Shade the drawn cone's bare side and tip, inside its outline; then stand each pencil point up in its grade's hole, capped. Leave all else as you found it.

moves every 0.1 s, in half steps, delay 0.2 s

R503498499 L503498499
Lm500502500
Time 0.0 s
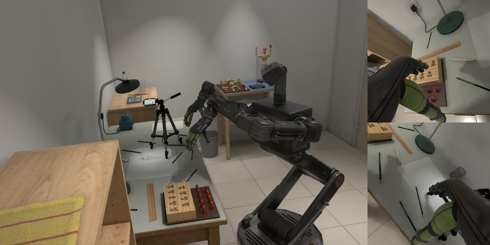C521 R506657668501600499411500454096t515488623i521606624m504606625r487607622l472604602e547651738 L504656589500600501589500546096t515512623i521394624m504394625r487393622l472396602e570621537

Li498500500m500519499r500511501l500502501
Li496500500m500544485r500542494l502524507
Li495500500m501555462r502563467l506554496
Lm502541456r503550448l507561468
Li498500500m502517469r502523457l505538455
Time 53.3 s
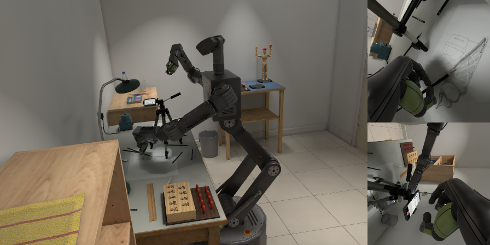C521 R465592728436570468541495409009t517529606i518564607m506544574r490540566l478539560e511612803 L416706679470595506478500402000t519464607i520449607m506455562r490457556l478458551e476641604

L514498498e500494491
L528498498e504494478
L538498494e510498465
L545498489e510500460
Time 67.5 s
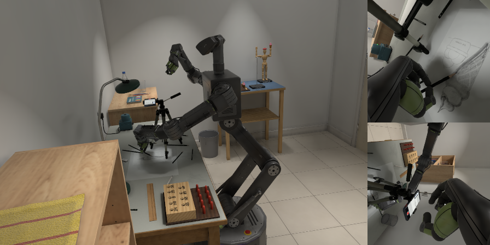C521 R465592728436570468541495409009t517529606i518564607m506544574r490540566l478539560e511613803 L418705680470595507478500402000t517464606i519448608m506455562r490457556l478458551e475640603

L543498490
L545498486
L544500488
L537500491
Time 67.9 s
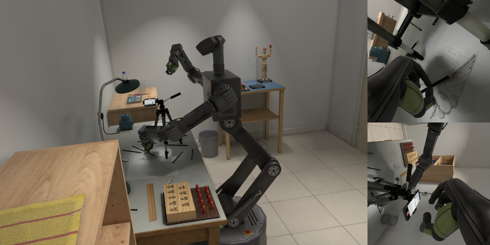C521 R465592728436570467541495409009t517529606i518564607m506544574r490540566l478539560e511612803 L426706679470595506478500402000t517464606i519448608m506455562r490457556l478458551e477639595

L529498494
L517498497
hold
hold
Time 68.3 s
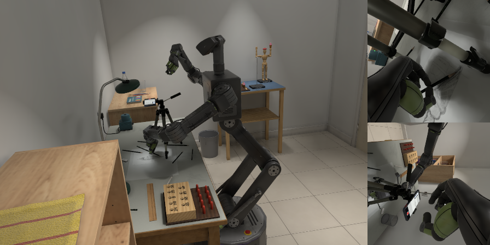C521 R465592728436570468541495409009t517529606i518564607m506544574r490540566l478539560e511613803 L432706677470595506479500402000t517464606i519448608m506455562r490457556l478458551e479639591

hold
L483498494
L463498493
L453498502
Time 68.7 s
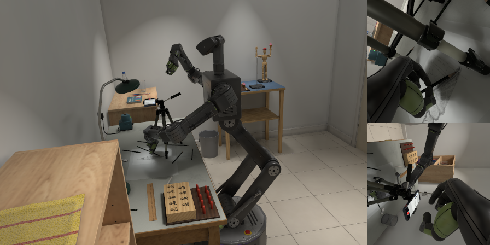C521 R465592728436570467541495409009t517529606i518564607m506544574r490540566l478539560e511613803 L430706677470595506478500402000t517464606i519448608m506455562r490457556l478458551e478639592

L451498510
L457496510e485494541
L468496507
L489496499
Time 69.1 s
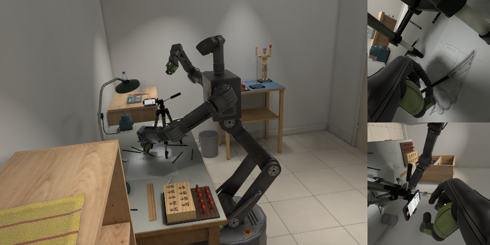C521 R465592728436570468541495409009t517529606i518564607m506544574r490540566l478539560e511613803 L420706679471595506478500402000t517464606i519448608m506455562r490457556l478458551e476639600

L514500494
L532500489
L541498489
L544498488
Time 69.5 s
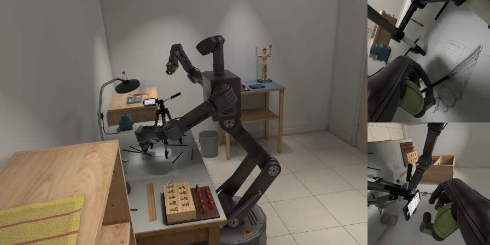C521 R465592728436570467541495409009t517529606i518564607m506544574r490540566l478539560e511612803 L420706678470595506478500402000t517464606i519448608m506455562r490457556l478458551e475639600

L541498489
L536500491
L528498493
L515498496
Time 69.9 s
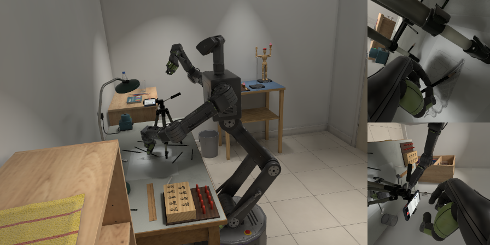C521 R465592728436570468541495409009t517529606i518564607m506544574r490540566l478539560e511613803 L429706676470595506478500402000t517464606i519448608m506455562r490457556l478458551e478639591

hold
L503498499
hold
L503498499
L512498503
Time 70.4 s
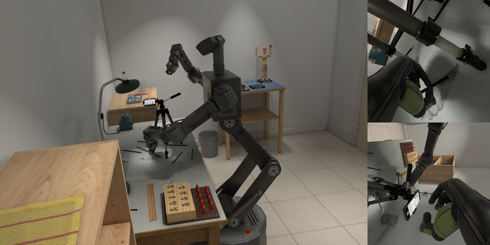C521 R465592728437570467541495409009t517529606i518564607m506544574r490540566l478539560e511613803 L431706676470595506478500402000t517464606i519448608m506455562r490457556l478458551e479639590

L516498508
L495498506e492494512
L469498505
L456498508
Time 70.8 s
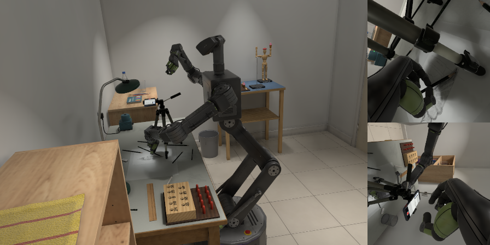C521 R465592728436570468541495409009t517529606i518564607m506544574r490540566l478539560e511613803 L433706677470595506478500402000t517464606i519448608m506455562r490457556l478458551e479639590

L455498510
L455498510
L458498509
L466498506
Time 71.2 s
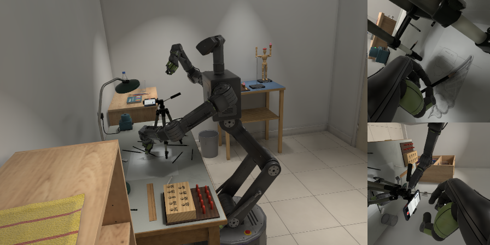C521 R465592728437570468541495409009t517529606i518564607m506544574r490540566l478539560e511613803 L423706679470595506478500402000t517464606i519448608m506455562r490457556l478458551e477639596

L477496502
L498496499
L524498496
L542498491
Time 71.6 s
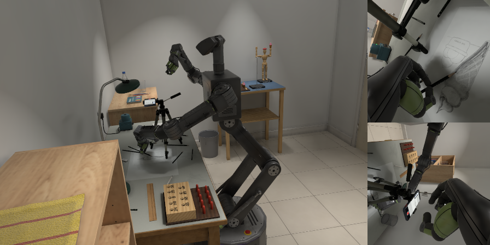C521 R465592728436570468541495409009t517529606i518564607m506544574r490540566l478539560e511613803 L417706680471595507478500402000t517464606i519448608m506455562r490457556l478458551e475640603

L550498489e509492458
L553498486
L553498486
L545500490
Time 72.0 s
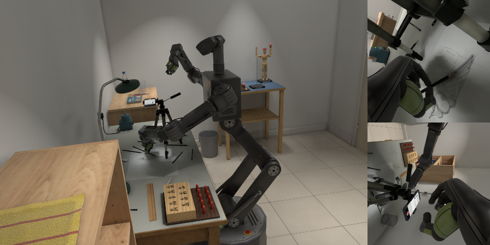C521 R465592728436570468541495409009t517529606i518564607m506544574r490540566l478539560e511613803 L427706678470595506478500402000t517464606i519448608m506455562r490457556l478458551e477638594

L535500497
L520498501
L507498499
hold
